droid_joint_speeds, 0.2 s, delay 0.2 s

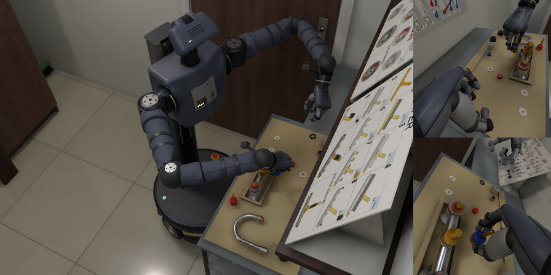R joints 91 30 -87 88 112 -62 -38, 533 -18 101, 1 0 -100, -2 100 0, 22, tips 15 27 125, 24 64 126, 6 65 125, -10 42 56, -21 41 51. L joints 88 80 -82 113 117 -56 8, 457 252 140, -23 -44 -87, -88 47 0, 25, tips 16 -19 106, 16 -75 108, 6 -43 74, -10 -40 66, -21 -39 59. Torso joints 621. Base. Camera 1143 -833 1556, -49 40 -77, 69 73 -7

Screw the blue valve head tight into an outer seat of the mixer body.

[0.07, -0.03, 0.06, -0.38, 0.38, -1.12, -1.46, 0.93, 0.000, 0.000, 0.000, 0.000, 0.000, 0.000, 0.000, 0.000, 0.000, 0.000, 0.000, 0.000, 0.000, 0.000, 0.000, 0.00, 0.00, 0.00, 0.01, 0.00, 0.00, 0.00, 0.74, 0.000, 0.000, 0.000, 0.000, 0.000, 0.000, 0.000, 0.000, 0.000, 0.000, 0.000, 0.000, 0.000, 0.000, 0.000, 0.000, 0.000, 0.000, 0.00]
